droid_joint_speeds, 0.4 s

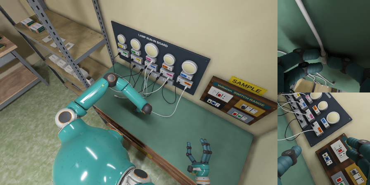R joints 50 130 -87 131 68 65 44, 381 -367 259, 80 60 7, 27 -46 85, 79, tips 0 -48 146, 12 47 147, -12 48 147. L joints 111 27 -107 94 79 -93 92, 474 110 7, 22 57 -79, -97 8 -22, 8, tips 0 13 130, 12 -14 132, -12 -9 131. Torso joints 435. Base. Camera 92 -286 1024, 40 39 -83, 61 -79 -7

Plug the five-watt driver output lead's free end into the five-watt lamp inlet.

[0.00, 0.00, 0.00, 0.00, 0.00, 0.00, 0.00, 0.37, 0.000, 0.000, 0.000, 0.000, 0.000, 0.000, 0.000, 0.000, 0.000, 0.00, 0.00, 0.00, 0.00, 0.00, 0.00, 0.00, 1.00, 0.000, -0.016, -0.013, 0.000, 0.011, -0.011, 0.000, 0.014, -0.010, 0.000, 0.000, 0.000, 0.000]
